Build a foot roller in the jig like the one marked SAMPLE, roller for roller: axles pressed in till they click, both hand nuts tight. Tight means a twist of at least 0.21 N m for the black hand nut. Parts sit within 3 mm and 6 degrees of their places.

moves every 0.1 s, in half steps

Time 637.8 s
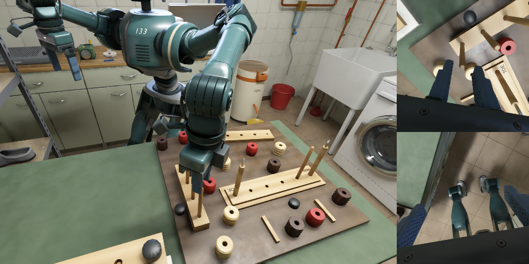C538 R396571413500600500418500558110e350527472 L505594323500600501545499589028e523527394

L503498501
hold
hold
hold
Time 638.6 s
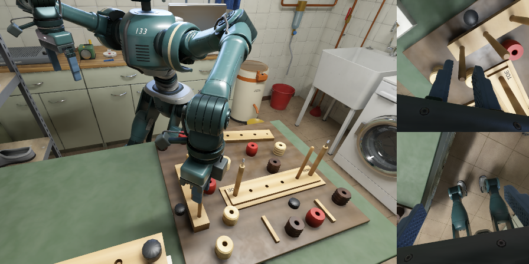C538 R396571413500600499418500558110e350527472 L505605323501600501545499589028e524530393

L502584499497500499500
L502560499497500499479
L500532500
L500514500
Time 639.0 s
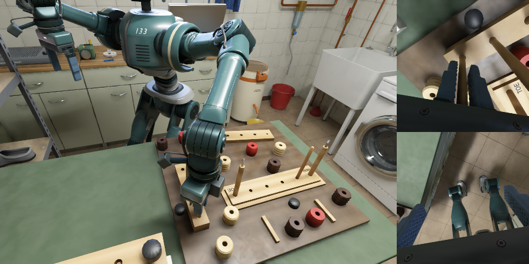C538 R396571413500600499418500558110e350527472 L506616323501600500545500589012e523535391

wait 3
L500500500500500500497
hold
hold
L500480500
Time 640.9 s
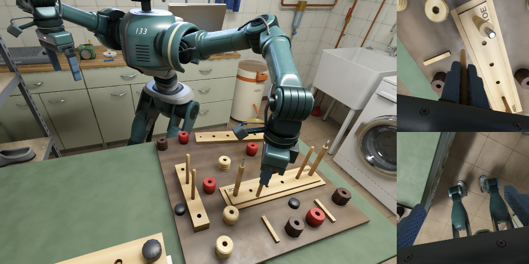C538 R396571413500600500418500558110e350527472 L547604336501600499530501595009e547534411

L588518565502488499500e528478553
L588516565500490500500
L584516562500490500500
L567514549502492499500
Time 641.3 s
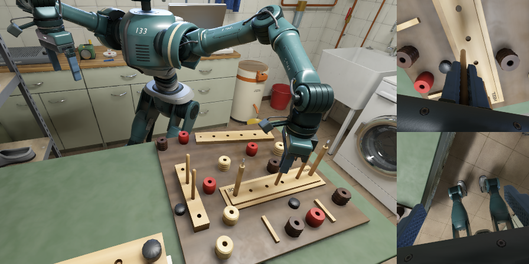C538 R396571413500600499418500558110e350527472 L564607350501600499523501597009e553529421

L548510535502494499500
L524506518
L508502507
hold
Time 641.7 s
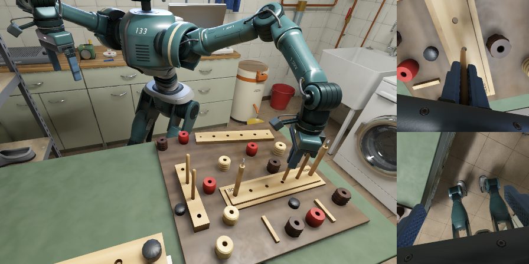C538 R396571413500600500418500558110e350527472 L571609354501600499521500598009e554529424

hold
hold
hold
L499510503
L499520503501498497500
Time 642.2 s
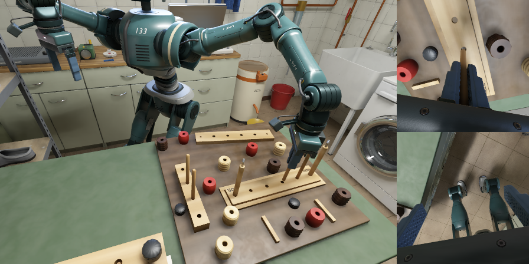C538 R396571413500600499418500558110e350527472 L571610355501600500521500598009e554529424

L498526501
L498526501
L500528500
L500532500
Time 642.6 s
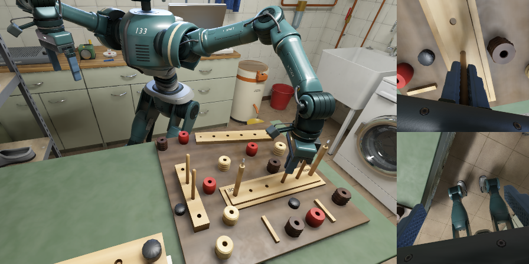C538 R396571413500600499418500558110e350527472 L571615355502600500520500598009e554531423

L500530500
L500534500
L500528500
L500518500
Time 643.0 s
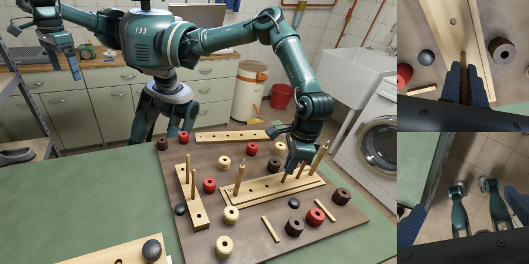C538 R396571414500600499418501558110e350527472 L571615355503600500520500598009e554531422

L500508500
L500500500
L500498500
hold
hold
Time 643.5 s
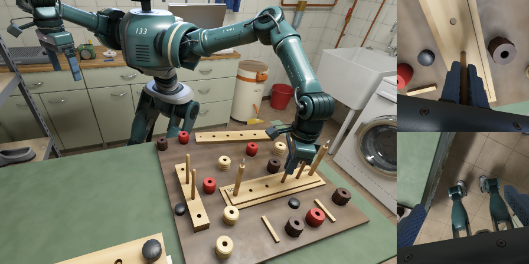C538 R396571413500600500418500558110e350527472 L571615355503600500520499598009e554531422

L500494500
L500490500
hold
hold
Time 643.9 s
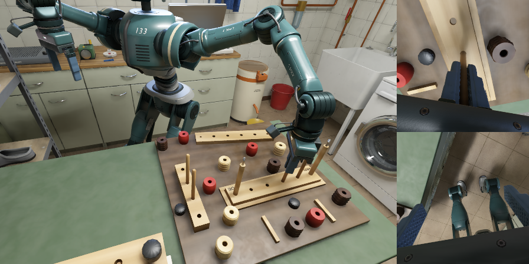C538 R396571413500600500418500558110e350527472 L571614355502600500520500598009e554530423

hold
hold
L500502500
L500506500500500500519
hold
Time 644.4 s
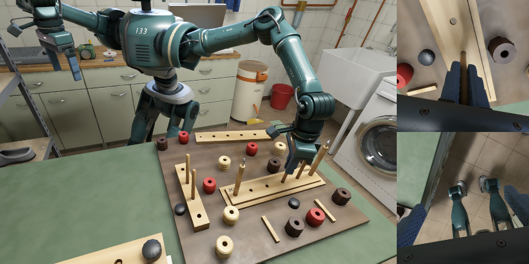C538 R396571413500600500418500558110e350527472 L571615355502600500520500598014e554531423

L500496500
L498478501
L498458501
L498430501
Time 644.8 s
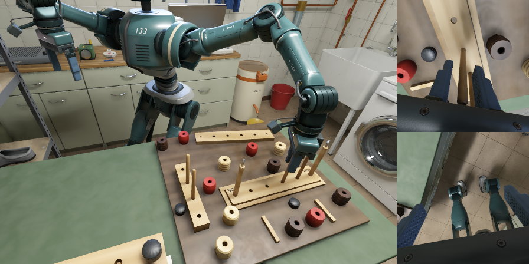C538 R396571413500600500418500558110e350527472 L571609355502600500520499598028e554529424

L497410499500502500500
L487416501500504500500
L470438501500506500500
L438460501500512500500
